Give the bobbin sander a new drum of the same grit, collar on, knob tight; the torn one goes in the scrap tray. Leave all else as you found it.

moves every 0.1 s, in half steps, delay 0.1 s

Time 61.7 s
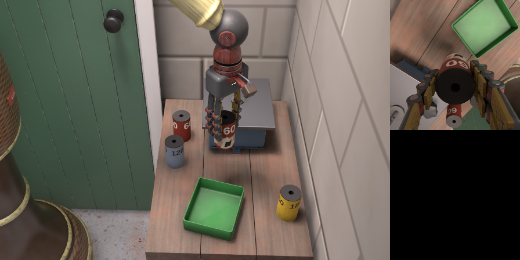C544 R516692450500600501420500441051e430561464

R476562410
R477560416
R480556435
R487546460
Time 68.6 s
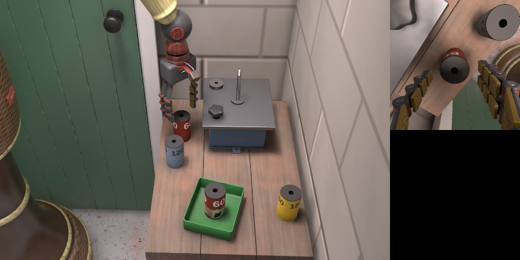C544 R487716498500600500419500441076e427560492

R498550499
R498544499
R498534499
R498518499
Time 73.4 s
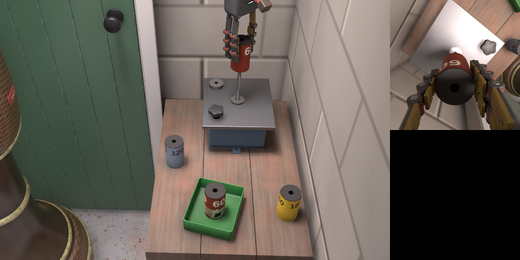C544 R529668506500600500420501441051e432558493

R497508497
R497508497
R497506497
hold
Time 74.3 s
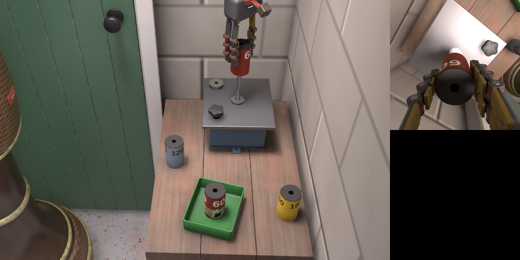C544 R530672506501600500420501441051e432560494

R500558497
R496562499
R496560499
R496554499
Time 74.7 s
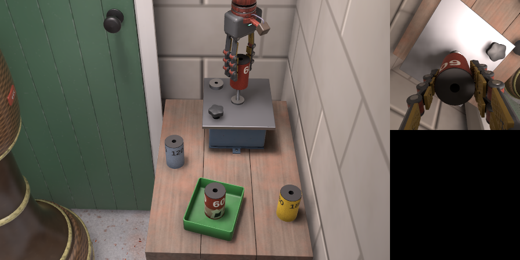C544 R530686506500600500420500441051e435569494

R497548497
R497536497
R497522497
R497506497
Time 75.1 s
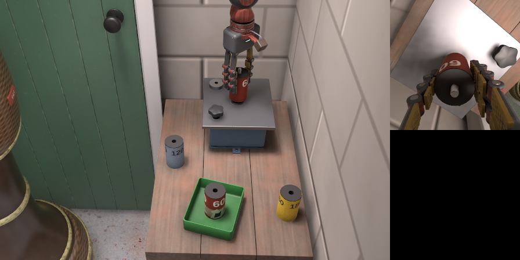C544 R530697506500600500420500441051e436577494

hold
hold
hold
R497496497500500500517
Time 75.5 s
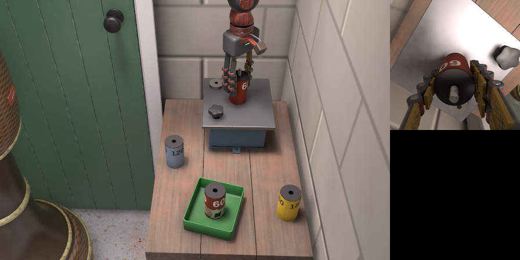C544 R530698506500600500420501441051e436577494

hold
hold
hold
hold
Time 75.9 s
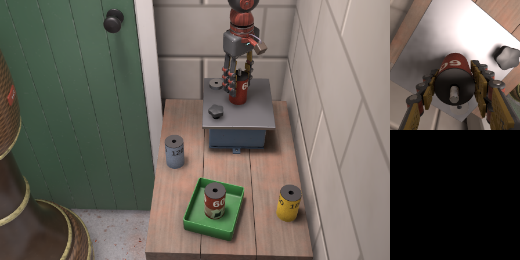C544 R530698506500600500420500441055e437578494

hold
hold
hold
R497490497
R497468497
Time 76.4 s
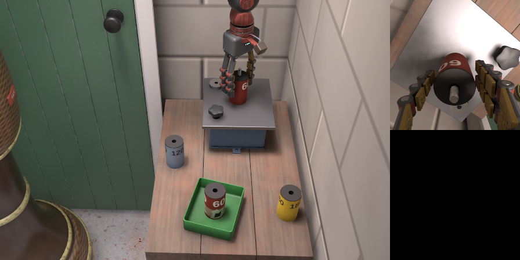C544 R530698506500600500420500441068e437578494

R497440497
R496424499
R492428501
R483450514
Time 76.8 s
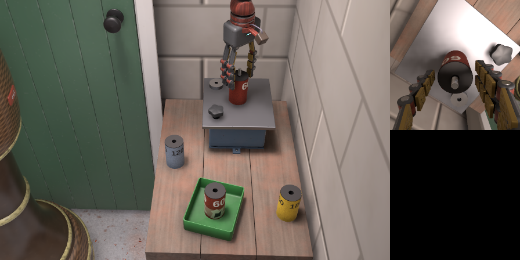C544 R530689506501600500420501441068e435570494

R471478530
R454512553
R442534566
R438552568
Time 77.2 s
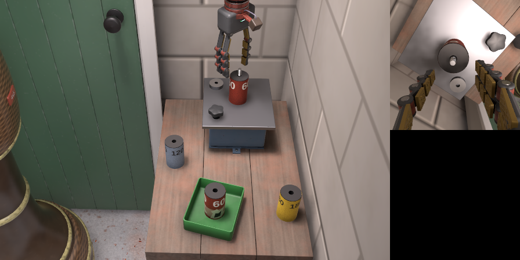C544 R525684512501600500420501441068e432563497

R447558557
R466554536
R481544515
R493520502
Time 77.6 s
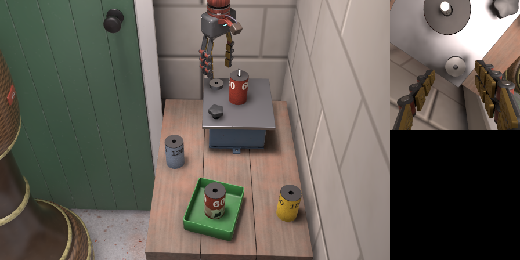C544 R514696524500600500419500441068e430565504

R497506497
R498494499500500500500
hold
hold
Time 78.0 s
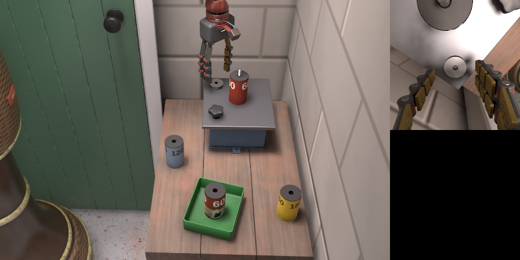C544 R514699524500600500419500441068e431566505

R497520497500500500492
R498540496
R495550496
R500538497
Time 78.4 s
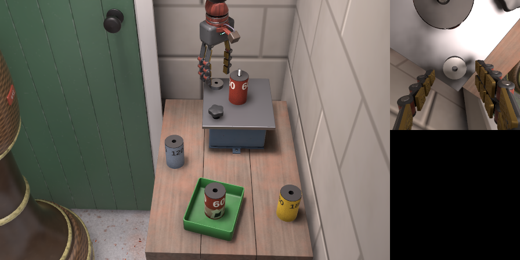C544 R514703524500600500419499441068e431570505

R498520499
hold
hold
hold
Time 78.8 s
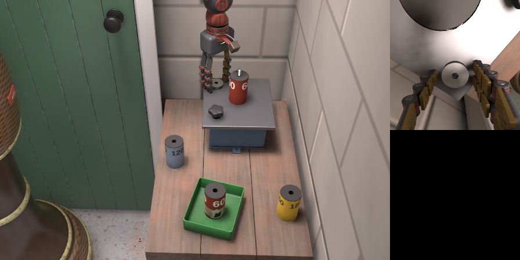C544 R514709524500600500419500441060e432574505

hold
hold
R497498497500500500472
hold
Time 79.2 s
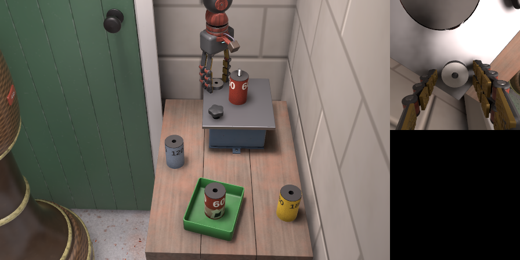C544 R514709524500600500419500441060e432574505

R497496497
hold
hold
hold
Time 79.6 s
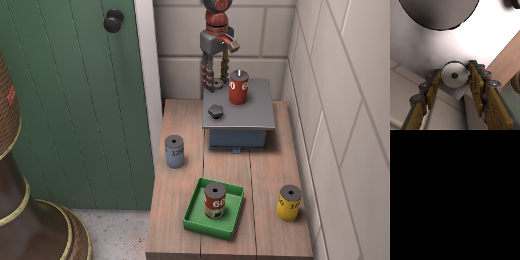C544 R514709524500600500419500441043e432574505

hold
hold
hold
hold
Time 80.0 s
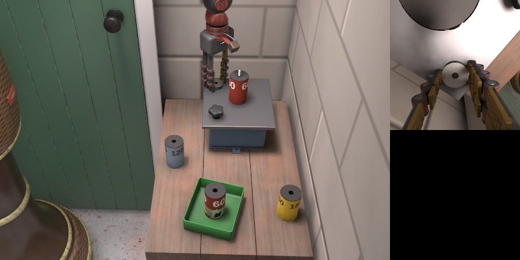C544 R514709524500600500419500441042e432574505

R498484499
R498462499
R500432497
R501408493
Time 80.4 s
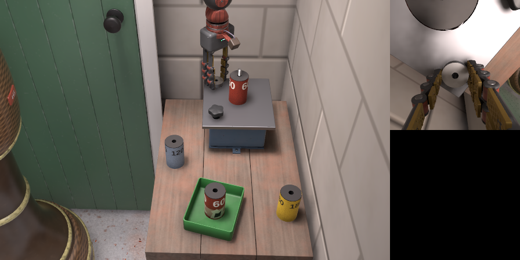C544 R514705524500600500419500441042e432572505

R509396481
R525396466
R539406449
R551418436
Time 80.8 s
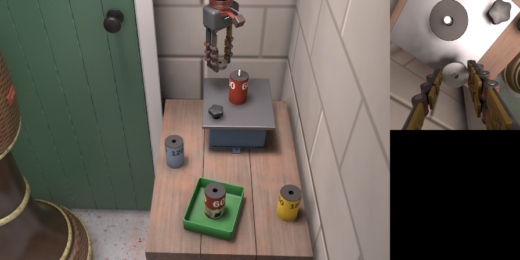C544 R517685520500600500419500441042e429560503

R552436434
R547458440
R533486457
R517508475
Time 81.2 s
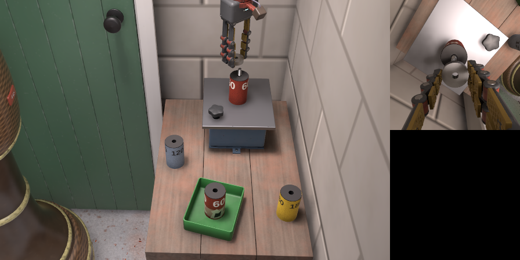C544 R528675508499600500419499441042e432560496

R504516490
R498508496
hold
R497494497
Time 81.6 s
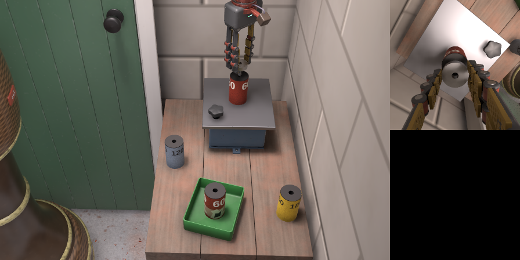C544 R530678506500600500419500441042e434564494

hold
R498498496
R498502496
R497504497
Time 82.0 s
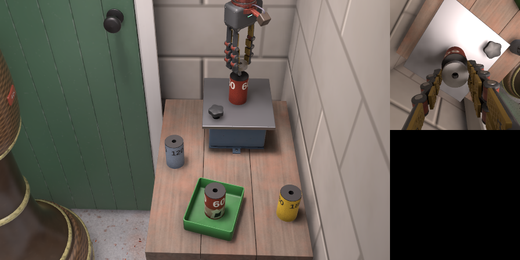C544 R530678506500600500419500441042e434564494

R497506497
R497508497
R497508497
R496504499
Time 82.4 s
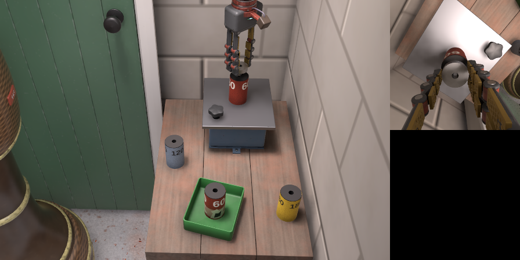C544 R530680506500600500419500441042e434565494

hold
hold
hold
R497508497
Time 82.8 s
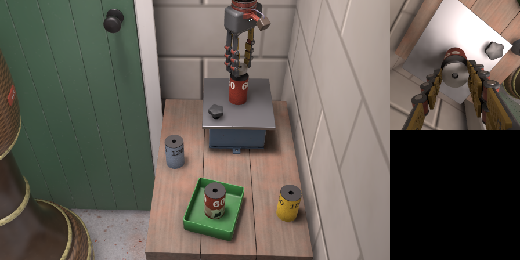C544 R530681506500600500419500441042e434566494

R497520497
R497522497
R498512496501500498500
R497502497
